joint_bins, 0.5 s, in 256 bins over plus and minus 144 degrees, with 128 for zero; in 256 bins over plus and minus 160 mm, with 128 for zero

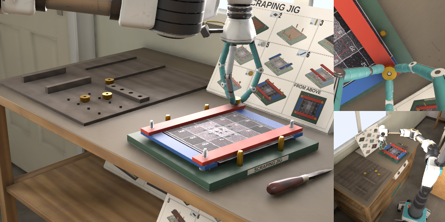R joints 76 58 -74 81 81 -91 17, 622 -475 64, 0 0 -100, 100 9 0, 21, tips 0 -16 199, 15 9 199, -15 8 199. Torso joints 370. Base. Camera -529 -984 508, 80 49 -36, 52 -85 0

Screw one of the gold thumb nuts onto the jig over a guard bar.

127 128 130 128 127 127 182 9 128 128 128 128 128 128 128 128 128 128 128 128 128
